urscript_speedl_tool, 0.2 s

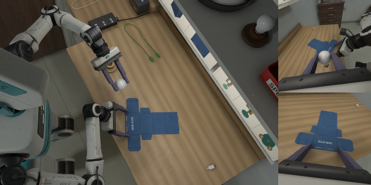R 71 1356 389, 60 80 3, 6 0 -100, 115. L 36 1197 525, 50 65 -58, -76 0 -65, 53. Base. Camera 1373, 9 92 38, 100 -10 0

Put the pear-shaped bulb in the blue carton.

speedl(in_tool([-0.035, -0.032, -0.025, -0.01, -0.03, 0.00]), a=5) # right
rq_move(0) # right
speedl(in_tool([0.000, 0.000, 0.000, 0.00, 0.00, 0.00]), a=5) # left
rq_move(165) # left
set_base([0.000, 0.000, 0.00])
